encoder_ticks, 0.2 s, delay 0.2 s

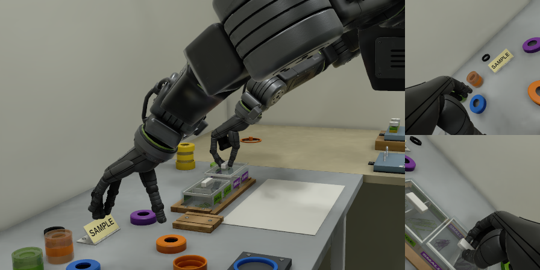R joints 57 54 -90 119 23 -65 77, 463 -175 64, -1 -1 -100, 100 6 -1, 7, tips 12 29 105, 20 50 105, 4 49 105, -8 35 48, -17 32 45. L joints 63 78 -93 125 30 -51 70, 439 300 100, 0 0 -100, -100 0 0, 81, tips 13 10 103, 18 -89 104, 3 -90 105, -11 -90 102, -24 -88 86. Torso joints 775. Camera 16 1004 385, 39 -90 -20, -92 -39 -3
2701,2668,1022,3406,2307,1309,2929,7,12,29,105,20,50,105,4,49,105,-8,35,48,-17,32,45,2765,2938,988,3470,2392,1472,2849,81,13,10,103,18,-89,104,3,-90,105,-11,-90,102,-24,-88,86,775

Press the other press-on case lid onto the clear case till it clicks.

2695,2665,1020,3395,2301,1321,2926,0,13,44,99,19,43,102,5,41,102,-9,34,48,-16,32,45,2765,2938,988,3470,2392,1472,2849,81,13,10,103,18,-89,104,3,-90,105,-11,-90,102,-24,-88,86,775
